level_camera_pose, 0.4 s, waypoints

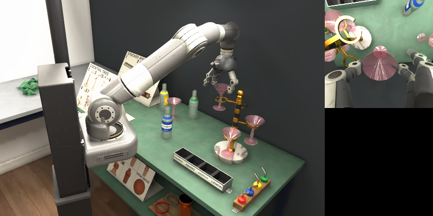R 327 570 1320, 1 100 -3, -57 3 82, 72, tips 0 -51 176, 30 94 177, 0 44 178, -30 95 176. Base. Camera 879, 1 47 88, 100 -3 0
R582643580501600497443503582072t500500500i500500500m500500500r500500500 B500500500

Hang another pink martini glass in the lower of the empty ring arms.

R609644571503600497444504582057t500509499m500487498r500501500
